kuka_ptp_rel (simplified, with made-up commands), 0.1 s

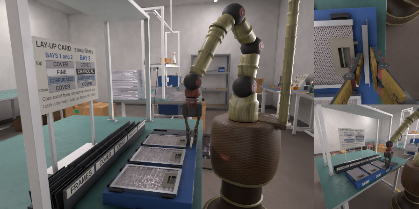R joints 7 -12 50 107 0 34 -44, 420 -46 812, -1 0 -100, -61 79 0, 15. Torso joints 111. Base. Camera 1150 582 1152, -63 -76 -17, -77 64 -2

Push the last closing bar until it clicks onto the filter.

PTP_REL {A1 -0.04, A2 -0.41, A3 -0.28, A4 0.25, A5 0.00, A6 0.44, A7 0.04}
GRIP(24.3)
